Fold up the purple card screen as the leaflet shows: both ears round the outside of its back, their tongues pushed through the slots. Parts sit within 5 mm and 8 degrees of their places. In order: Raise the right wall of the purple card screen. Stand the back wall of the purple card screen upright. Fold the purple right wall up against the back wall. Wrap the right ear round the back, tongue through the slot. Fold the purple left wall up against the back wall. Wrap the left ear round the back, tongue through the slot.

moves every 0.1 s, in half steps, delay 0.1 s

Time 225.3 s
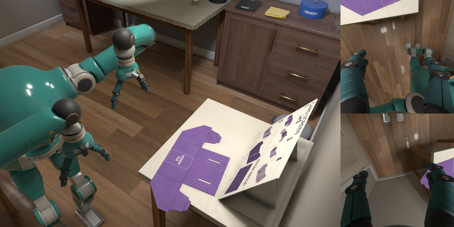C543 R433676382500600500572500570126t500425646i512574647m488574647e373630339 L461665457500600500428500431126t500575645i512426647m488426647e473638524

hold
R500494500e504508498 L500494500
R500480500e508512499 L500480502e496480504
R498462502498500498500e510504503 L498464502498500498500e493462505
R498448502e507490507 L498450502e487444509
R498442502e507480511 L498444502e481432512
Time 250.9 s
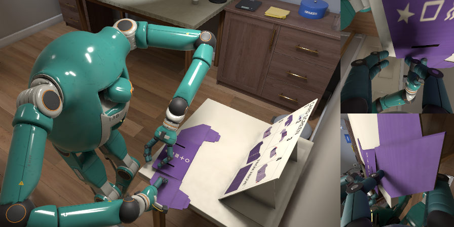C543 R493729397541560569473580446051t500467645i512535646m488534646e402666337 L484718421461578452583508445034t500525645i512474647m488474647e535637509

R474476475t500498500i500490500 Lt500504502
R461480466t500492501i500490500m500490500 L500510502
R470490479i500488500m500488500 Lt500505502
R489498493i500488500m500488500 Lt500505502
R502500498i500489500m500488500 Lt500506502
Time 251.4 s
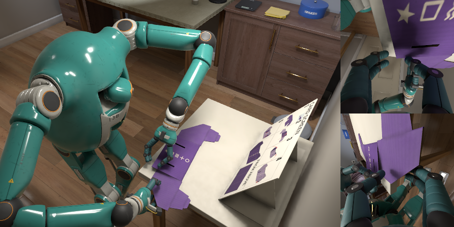C543 R486725392538561569474579445041t500464645i512522647m488523647e397661336 L484718421461578452583508446034t500525645i512474647m488474647e535637509

Rt500506499i500499499m500499499
Rt500501500i500501500m500501500
R502502500t500505500i500496500m500495500 Lt500507502
Rt500504501i500496501m500496501 Lt500507502
Ri500496500m500495500
Rt500505500i500495500m500495500 Lt500508502
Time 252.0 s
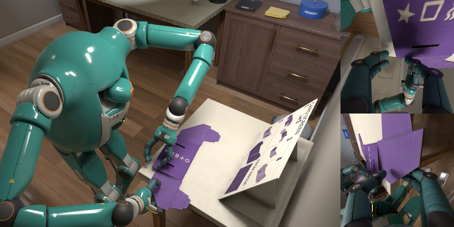C543 R487725392538561569474579445028t500470646i512514647m488514647e397662336 L484718421461578452583508445034t500525645i512474647m488474647e535637509

Rt500505500i500495500m500494500
Rt500506500i500495500m500495500
Rt500505500i500495500m500494500 Lt500509502
Rt500505500i500495500m500495500
Rt500505500
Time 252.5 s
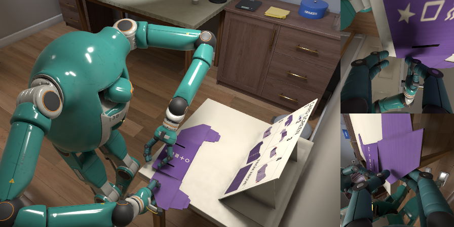C543 R487725392538561569474579445013t500477646i512507647m488507647e397662336 L483718421461578452583508445035t500526645i512474647m488474647e534637509

Rt500505500 Lt500509502
Rt500505500
Rt500505500
Rt500502499i500498499m500498499 Lt500510503
Rt500510496i500491496m500491496
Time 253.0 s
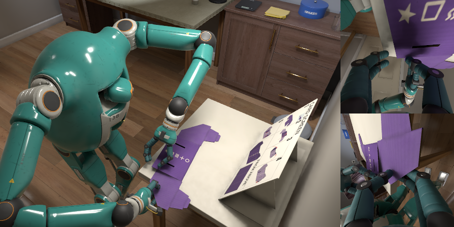C543 R487725392538561569474579445005t500483646i512505647m488505647e397662336 L483718421461578452583508445035t500526645i512474647m488474647e534637509

Rt500518491i500484492m500485492
Rt500522489i500482490m500483491 Lt500510502
hold
hold
Ri500484491
L502510500
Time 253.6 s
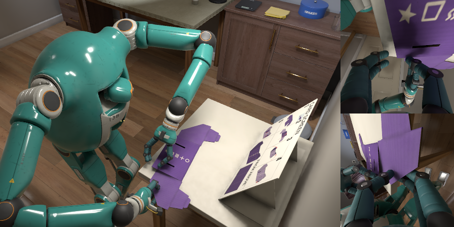C543 R487725392539561569474579445000t500485644i512502646m488502646e397662336 L483718421461578452583508445036t500527646i512474647m488474647e535637510

L504494502504492500500e500484498
L508474505502486500500t500504501i500501500m500501500
L516446498498490498500t500492498i500504499m500504499
L531432491498494496500t500483496i500508498m500508498e499448514
L550432483498496496500t500478493i500513496m500513496
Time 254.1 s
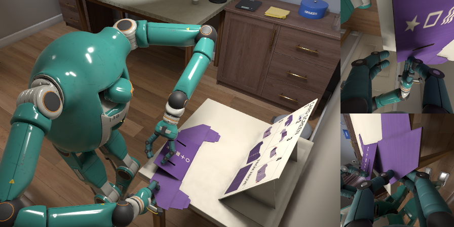C543 R487725392539561569474579445000t500485644i512502646m488502646e397662336 L487708421466579449587507452031t500525645i512477646m488477646e535628512

L567438477498496498500t500481494i500513496m500513496
L579454476498496498500t500489497i500509498m500509498
L581470476501496494500t500496500
L573486475509496489500t500495499i500506499m500506499
L561496476518496484500t500494498m500508498
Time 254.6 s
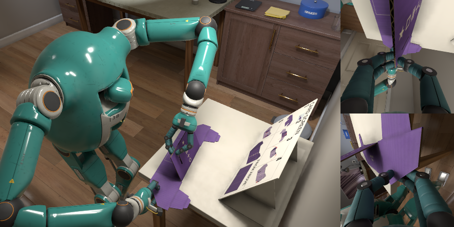C543 R487725392538561569474579445000t500486644i512502646m488502646e397662336 L508697415473582449589502455001t500508641i512491643m488489644e534624514

L536500486513496487500i500505499
L513504495507498495500t500494498i500506499m500507499
Lt500491497i500508498m500508498
Lt500490496i500509497m500508497
Lt500487494i500511496m500511496
Lt500486493i500512495
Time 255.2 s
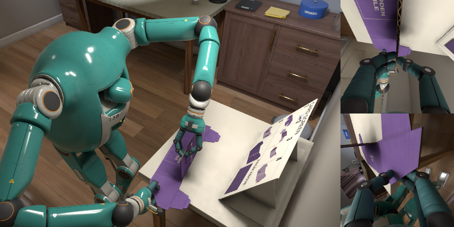C543 R487725392538561569474579445000t500485644i512502646m488502646e397662336 L512696412478586454590500456000t500506641i512492644m488492644e534622510

L500508502m500512495
L500512502
R500498500496500502500 L500516502i500513495
R502486502485500507500
R503472506475500511500
R505464511469502513500
R507462515467504513500
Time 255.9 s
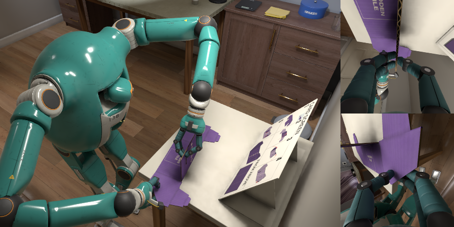C543 R487720393534574558469568433000t500486644i512502646m488502646e401652333 L512696412478586454590500457000t500506641i512492644m488492644e534622510

R508462519467504511500e543452494
R510466521465506507500e546466499
R511468525463508504500
R511472527462508502500
R513476531460508498500
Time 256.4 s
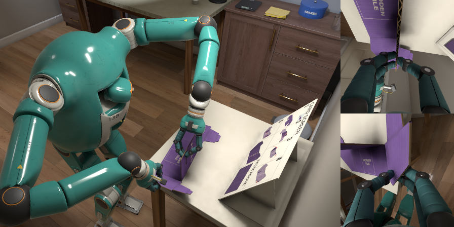C543 R489712397533589532461543419000t500486644i512502645m488501645e411645333 L512696412478586454590500457000t500506641i512492644m488492644e534622510

R515480534460508496500
R516484536459506492500
R516490538457506490500t500518491i500483491m500486493
R516496540453506485500
R516502538455504485500
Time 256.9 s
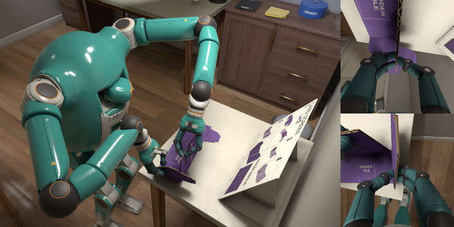C543 R493707406542590489457509410000t500487644i512502646m488501645e440651343 L512696412478586454590500456000t500506641i512492644m488492644e534622510

R512506523473502491500
R507510507490500497500
R506512499
R506512497
hold
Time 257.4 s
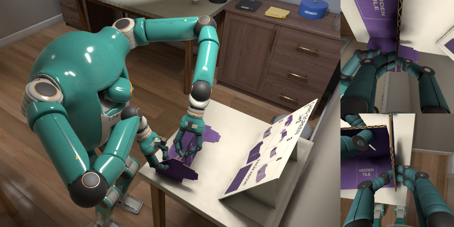C543 R494707409547586478457501410000t500487644i512501646m488501645e448654349 L512696413478586454590500457000t500506641i512492644m488492644e534622510

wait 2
R506512499 L504512500
R506514501 L506510499
R508514503498500500500 L508508497
L508506497t500489495i500510495m500509497
R506514501 Lt500496498i500504498m500503499
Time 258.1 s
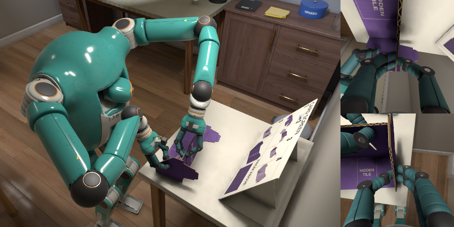C543 R495707409547585478457500410000t500487643i512501646m488501645e449654350 L513696412478586454590500456000t500506642i512492644m488492644e534622509

Lt500501500i500499500m500499500
Lt500502500i500498500m500498500
Lt500503500i500497500m500497500
Lt500504500i500496500m500496500
Lt500510502i500491501m500492501
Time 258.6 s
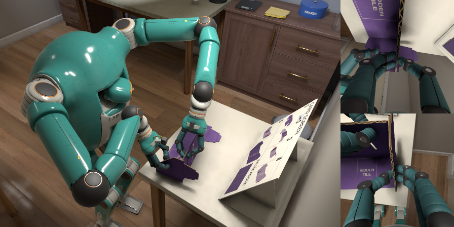C543 R495707409547585478457500410000t500487643i512501646m488501645e449654350 L514697412478586455590500457004t500510642i512489645m488489644e534623509

Rt500517492i500483490 Lt500510503m500492502
Li500493502
Lt500504502i500496501m500496501
L502500500t500503501
L502488500
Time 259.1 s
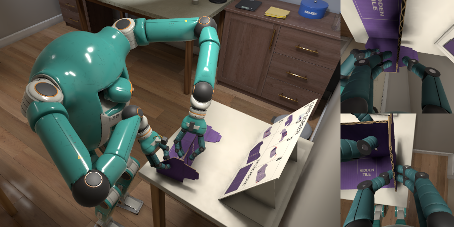C543 R495707409547585478457500410000t500487643i512501646m488501645e449654350 L514697412478586455590500456023t500520645i512480646m488481646e534622509

L502474500
L502452498
L502438498500504498500
L509456495499528492500
L515484489497552486500t500496500i500504500m500503500
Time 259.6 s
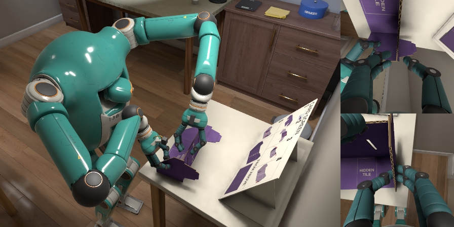C543 R495707409547585478457500410000t500487643i512501646m488501645e449654350 L514687412478586455590499456026t500522645i512479646m488479646e533618511

L515500487498562484500t500495500m500504500
L516500485498564482500t500495500i500504500m500504500
L515500487498566482500t500495500i500505500m500504500
L513500487498566482500t500495500m500504500
L512502485498564482500t500495500i500505500m500504500
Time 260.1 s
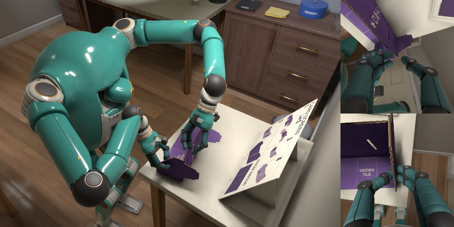C543 R495707409547585478457500410000t500487643i512501646m488501645e449654350 L517685409470590468551487415016t500516645i512484646m488484646e533623503

L508504485498564482500t500496500i500505500m500504500
Ri500482489 L504506484496566481500m500504500
L500510484496566481500t500495498i500503499m500503499
L498510484498564482500t500499500i500501500m500502500
L498510484498564480500t500496499i500503499m500502499
